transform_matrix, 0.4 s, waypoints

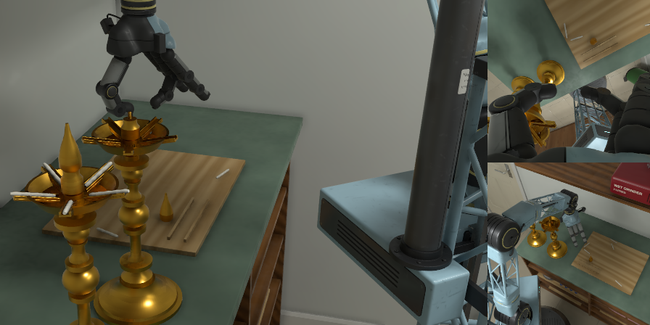R 419 469 318, 0 0 -100, 33 -94 0, 40, tips 0 -33 158, 30 123 159, 0 31 160, -30 123 159. Base. Camera -689 796 756, 81 -39 -43, -42 -91 3
matrix: 0.944 0.330 0.002 0.419 0.330 -0.944 0.003 0.469 0.003 -0.002 -1.000 0.318; gripper: 0.040; thumb: 0.000 -0.033 0.158; index: 0.030 0.123 0.159; middle: 0.000 0.031 0.160; ring: -0.030 0.123 0.159
base: 0.000 0.000 0.000

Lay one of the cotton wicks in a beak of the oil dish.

matrix: 0.677 0.736 0.007 0.523 0.736 -0.677 0.005 0.455 0.008 0.002 -1.000 0.223; thumb: 0.000 -0.033 0.157; index: 0.030 0.124 0.157; ring: -0.030 0.125 0.156
base: 0.000 0.000 0.001
